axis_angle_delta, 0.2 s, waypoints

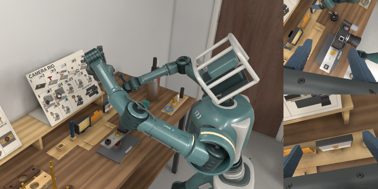R 656 -339 146, 71 -19 -67, -25 -97 1, 110. L 563 -27 442, 2 -61 -80, -100 -2 -1, 66. Base. Camera 90 1077 1120, 22 -82 -53, -96 -29 5

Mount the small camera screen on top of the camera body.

right position: 0.0 -0.1 -0.2; rotation: -0.17 -0.98 -0.04 0.3
left position: 0.0 0.0 0.0
base: 0.0 0.0 0.0
